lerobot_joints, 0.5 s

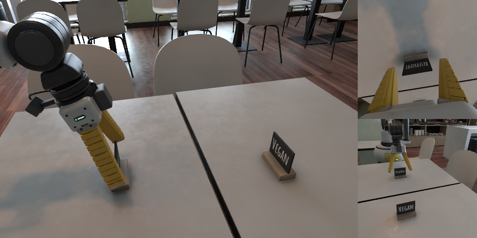R joints 1 35 157 0 73 0, 557 -10 795, 29 -1 -96, 1 100 0, 111. Torso joints 59. Camera 601 -419 1149, 16 82 -55, 98 -21 -2
{"j1.pos": 1.1, "j2.pos": 35.2, "j3.pos": 156.9, "j4.pos": -0.1, "j5.pos": 73.1, "j6.pos": -0.4, "grip.pos": 100, "t1.pos": 58.5}

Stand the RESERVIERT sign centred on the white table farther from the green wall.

{"j1.pos": 1.1, "j2.pos": 36.2, "j3.pos": 157.5, "j4.pos": 0.0, "j5.pos": 73.2, "j6.pos": -0.4, "grip.pos": 64, "t1.pos": 58.6}
